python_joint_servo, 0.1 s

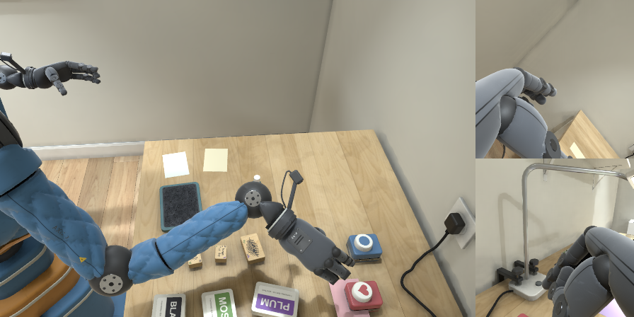R joints 11 35 28 90 148 72 -79, 415 -776 161, 42 -58 -69, -46 -80 39, 0, tips 23 43 81, 23 46 123, 6 44 75, -13 40 67. L joints -5 44 -21 127 65 -11 56, 415 112 182, 14 -99 -10, -99 -14 1, 96, tips 17 13 122, 29 -106 124, 6 -107 125, -18 -107 121. Torso joints 332. Camera -13 -859 853, 53 45 -72, 65 -76 0
right.servo_j([0.192, 0.605, 0.488, 1.571, 2.580, 1.253, -1.385])
right.gripper.move(0.000)
right.move_thumb(0.023, 0.043, 0.081)
right.move_index(0.023, 0.046, 0.123)
right.move_middle(0.006, 0.044, 0.075)
right.move_ring(-0.013, 0.040, 0.067)
left.servo_j([-0.090, 0.761, -0.369, 2.224, 1.142, -0.199, 0.973])
left.gripper.move(0.096)
left.move_thumb(0.017, 0.013, 0.122)
left.move_index(0.029, -0.106, 0.124)
left.move_middle(0.006, -0.107, 0.125)
left.move_ring(-0.018, -0.107, 0.121)
torso.move(0.332)

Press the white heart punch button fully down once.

right.servo_j([0.127, 0.577, 0.528, 1.758, 2.600, 1.362, -1.459])
right.move_thumb(0.024, 0.044, 0.080)
right.move_index(0.023, 0.046, 0.124)
left.servo_j([-0.089, 0.761, -0.372, 2.221, 1.143, -0.198, 0.972])
